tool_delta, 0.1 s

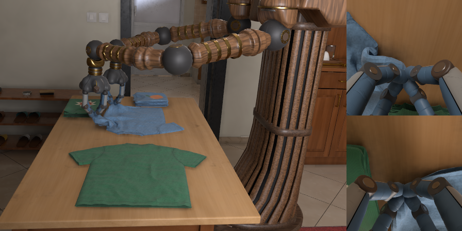R -281 542 1728, -6 100 -1, 74 4 -67, 3, tips 0 -13 174, 9 -2 173, 2 10 174, -10 -3 173. L -325 517 1466, -5 100 0, -50 -2 -86, 5, tips 0 14 175, 6 2 171, 1 -11 174, -8 -1 173. Base. Camera 584, 2 33 94, 100 -5 0

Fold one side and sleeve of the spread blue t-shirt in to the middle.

R498499504497504500497t500513492i481502487m498479486r520503486 L493504512502503500495t500486491i484498489m499522485r520501486 B500500500
